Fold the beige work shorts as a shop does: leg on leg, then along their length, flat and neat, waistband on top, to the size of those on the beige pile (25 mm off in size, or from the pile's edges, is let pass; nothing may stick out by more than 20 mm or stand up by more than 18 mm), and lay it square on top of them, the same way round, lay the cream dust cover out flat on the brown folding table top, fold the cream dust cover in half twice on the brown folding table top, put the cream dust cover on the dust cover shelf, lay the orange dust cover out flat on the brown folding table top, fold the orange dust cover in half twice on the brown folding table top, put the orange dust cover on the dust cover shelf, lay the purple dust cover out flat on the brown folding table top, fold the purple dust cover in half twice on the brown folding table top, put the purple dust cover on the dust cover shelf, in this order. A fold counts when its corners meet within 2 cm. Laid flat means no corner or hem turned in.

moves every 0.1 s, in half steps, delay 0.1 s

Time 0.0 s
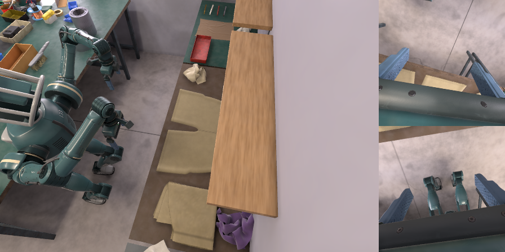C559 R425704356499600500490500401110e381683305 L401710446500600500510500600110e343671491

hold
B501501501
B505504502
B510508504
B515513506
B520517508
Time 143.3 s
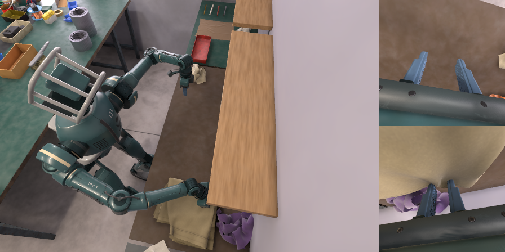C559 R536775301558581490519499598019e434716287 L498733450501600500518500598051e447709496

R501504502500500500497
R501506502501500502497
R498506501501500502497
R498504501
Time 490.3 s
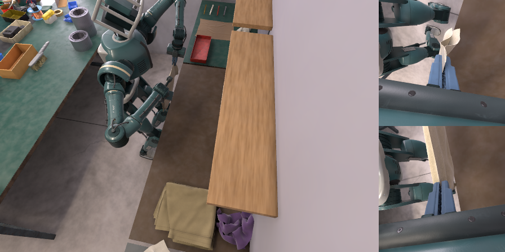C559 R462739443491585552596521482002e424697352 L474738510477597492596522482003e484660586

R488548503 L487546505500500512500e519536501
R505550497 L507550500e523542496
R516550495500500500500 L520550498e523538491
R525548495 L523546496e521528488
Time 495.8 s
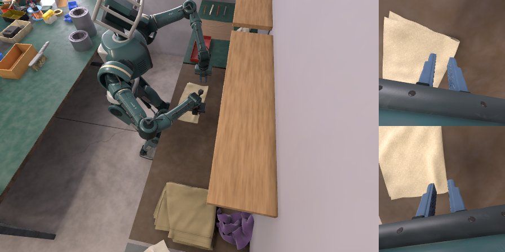C559 R512765434510596526598494482022e454703366 L524767501505600497598495482022e501676566

R456478512483500503500 L455476505
R455480510482500506500 L455480505503500501500e492478509
R453484511482500508500 L454484508502500503500e492482507
R453486511481500511500 L452486509501500506500e492484509
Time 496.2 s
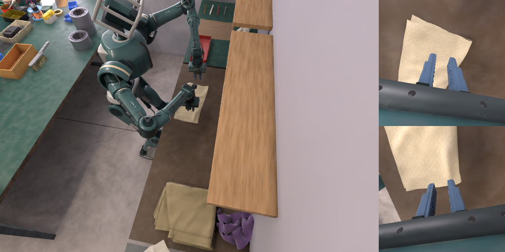C559 R502760436507599513598495482022e456699367 L514762502505600499598495482022e499671568

R457488509483500510500 L455490510502500508500
R462492506484502509500 L461492509501500506500
R470496504488502507500 L469496506500500504500
R480498505491500505500e511490507 L480498505
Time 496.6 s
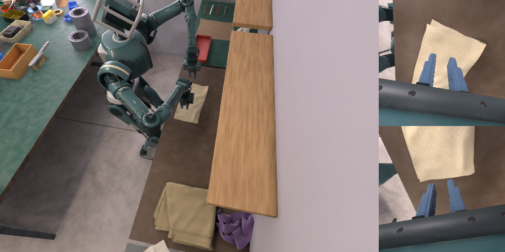C559 R493759438501600501598499482022e460697370 L506760504501600499598499482022e498670570

R490500503e507488505 L490500503501500502500
Re503494501
Le501500497
Re500500500
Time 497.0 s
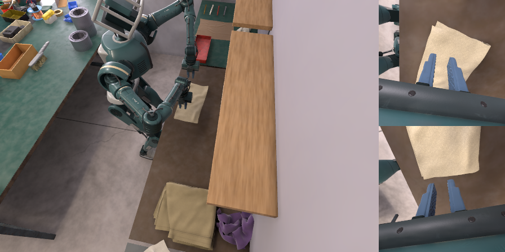C559 R492759438500600499598499482022e461695370 L504760504500600500598500482022e498670571

hold
hold
R500498500
hold
L498504501500502500478
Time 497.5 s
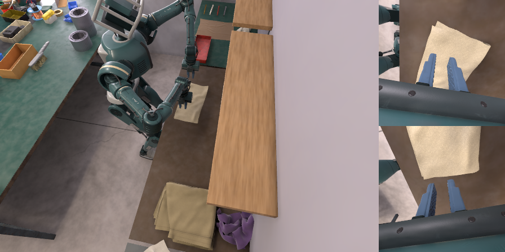C559 R492758438500600499598499482022e461696370 L504760504500600500598500482022e498670571

L498514504500508500500
L497526506500516500500
L493534508500522500500e507534508
L492540509500526500500e507542512
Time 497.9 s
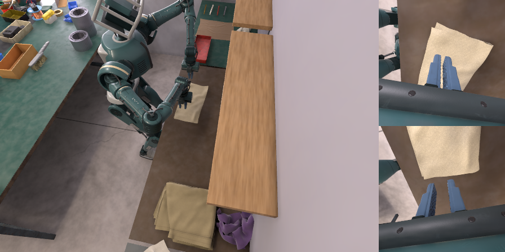C559 R492758438500600499598499482022e461696370 L504764505500600500597500474000e499674571

L493542511500528500500
L494540510500528500500
L493536508500526500500e502536508
L495532507500526500500e501538513
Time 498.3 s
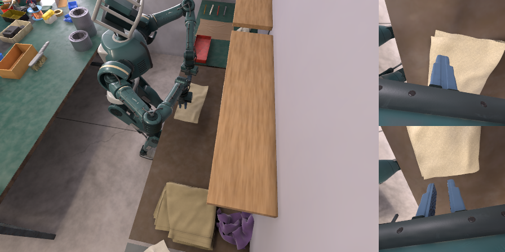C559 R492759438500600499598499482022e461695370 L502773507500600500589500455000e500681573

L497528506500528500500
L496526505500528500500
L495522503500526500500
L499520503500522500500e500524500
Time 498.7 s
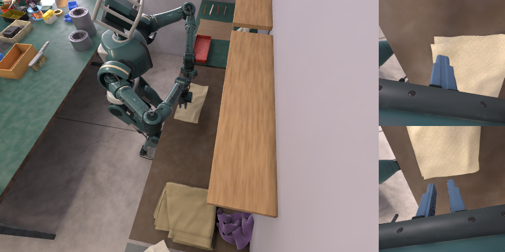C559 R492758438500600499598499482022e461695370 L501779509500600500578500437000e500685573

L501518502500516500500e499528503
L500518500500510500500e500522504
L500516500
L500514500
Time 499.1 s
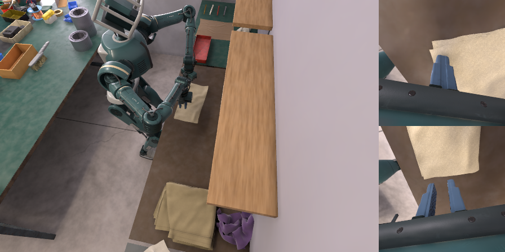C559 R492758438500600499598499482022e461695370 L501783509500600500571500429000e500690574

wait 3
L500500500
hold
L500502500
hold
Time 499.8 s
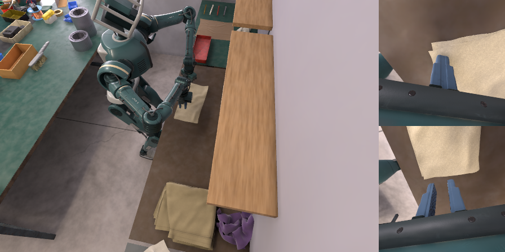C559 R492758438500600499598499482022e461695370 L501784509500600500571500429000e500691574

L500502500
hold
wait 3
L502502503
L506502506
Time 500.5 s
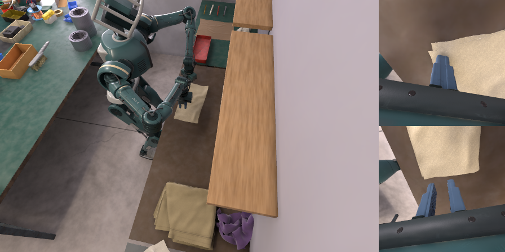C559 R492758438500600499598499482022e461695370 L501785509500600500571500429000e500691574

L506502506
L506502506
L506502506
L506502506
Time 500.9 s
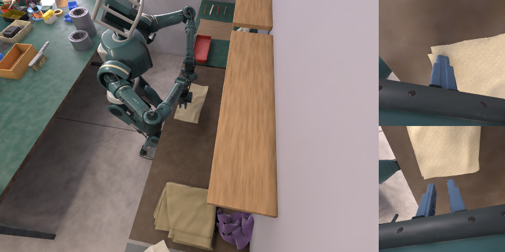C559 R492758438500600499598499482022e461695370 L502785510500600500571500429000e499691575

L505502504
L506502506
L506502506
L505502504
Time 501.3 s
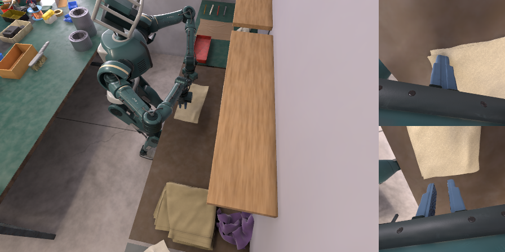C559 R492758438500600499598499482022e461695370 L503785511500600500571500429000e499691576

L502502503
hold
hold
hold
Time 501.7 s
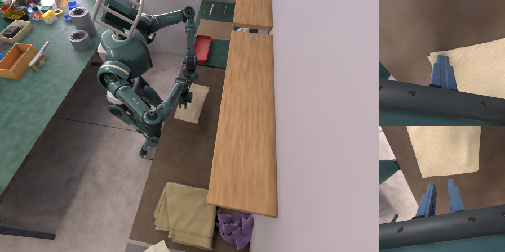C559 R492758438500600499598499482022e461695370 L504785512500600500571500429000e499691576

L500494500
L500488500
L500478500
L500470500
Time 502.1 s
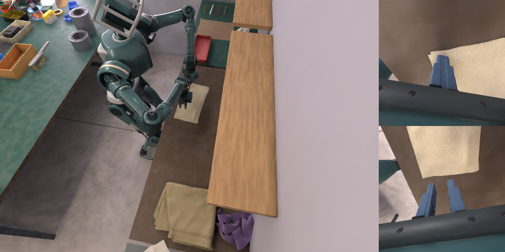C559 R492759438500600499598500482022e461695370 L504783512500600500571500429000e498690577

L499466498
L500468500
L500472500
L500476500
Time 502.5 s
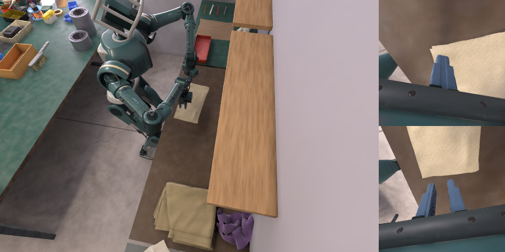C559 R492758438500600499598499482022e461695370 L504776512500600500571500429000e497686578

L500480500502502499500
L500486500
hold
hold
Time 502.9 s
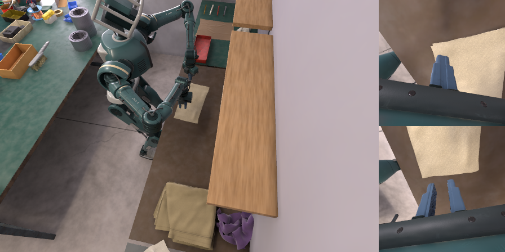C559 R492758438500600499598499482022e461695370 L504773512500600501570500429000e497684579

L500500500
hold
R501500502500500500520 L502500499500500500540
R502500511502508499500 L508498498500504500540
R501500522502516499500 L519496496500510500540
R502500536502526499500 L529492495500518500500
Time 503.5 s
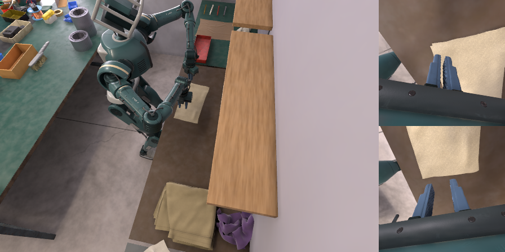C559 R492758440501600500597499478038e462695372 L505772512500600501568501427016e497684578

R504500544503532498500 L536490491498524501500
R506502547505536497500 L538490490498526501500e505490485
R507502549505536497500 L534492492500524500500
R507502552503536498500 L534492492500524500500
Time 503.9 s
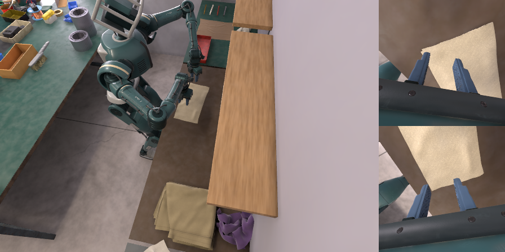C559 R493759449502600502589499455042e468698378 L512771510500600500555500416042e498683576

R505500553503536498500 L532492491500524500500
R504502551503536498500 L530494492500526500500
R504502551505536497500 L528496493500526500500
R508502553504536495500e528502544 L526496492500524500500
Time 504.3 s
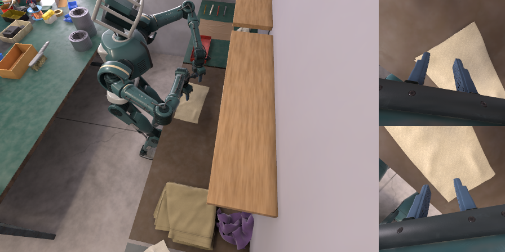C559 R494759460505600503574499432042e474700386 L519769508499600500538501407042e500683573

R509502555502536496500 L524496493499524498500
R506502554503536498500 L520498495499524498500
R507502556505536497500 L518500494500524500500
R512504560501536495500 L517500493497524499500
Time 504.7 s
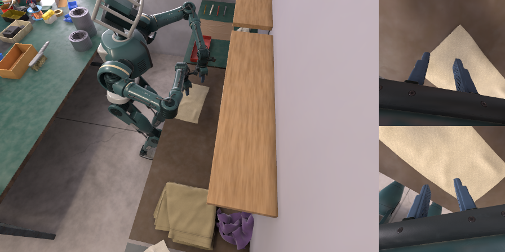C559 R496759472508600504552499415042e480701397 L524768507500600500520500402042e501683571

R513508566499536494500 L517502493496522498500
R513512571499534494500 L516504495498520497500
R516514572499534494500 L515504494499520498500
R517518573499534494500 L514504492497520499500
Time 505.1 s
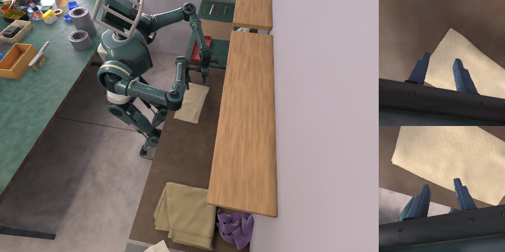C559 R498761487513599501528497404042e485704414 L528769506501600499504498400042e501685570

R517522573499534494500e511510586 L512506493496520498500e502500496
R518524571499536494500e505506585 L511506496498520497500
R517522566499536494500e499512582 L511506496498520497500
R514522556499534494500e493516569 L509508495496520498500
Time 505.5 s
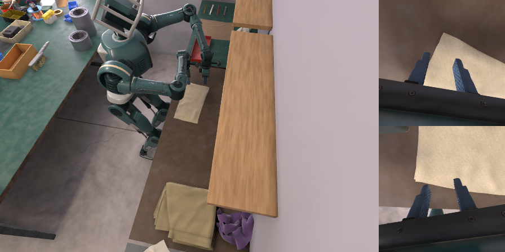C559 R502766503517598495501495400042e485706433 L530770504502600497488497401042e502685569

R511522547499534494500e491514565 L507508496496520498500
R509522532499536494500 L505508497499520498500
R507524519499532494500 L503512498499520498500
R504536507500520496500 L501528497
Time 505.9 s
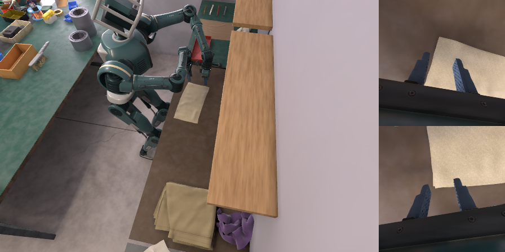C559 R504772512519597488471494404042e483710444 L532772504503600494471495404042e502687569

R501546502 L500542500
R500540500 L500540500
R500526500 L500530500
R500512500 L499516498
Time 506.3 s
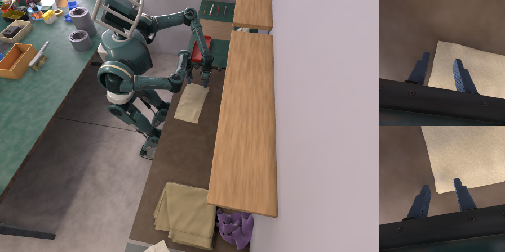C559 R504779512519597488468494405042e481714446 L532780504503600494470495405042e502692568

hold
hold
hold
R500504500 L503502501500502500500
R503508501 L503506501
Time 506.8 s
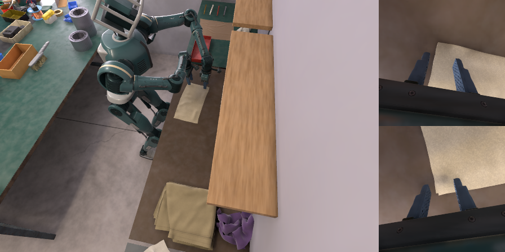C559 R504780512519597488469495405042e481714446 L532781503503600494470495405042e502692568

R503514501 L502510499
R501516502 L503512501499500498500
R501512502 L503512501
R502506499 L500508500
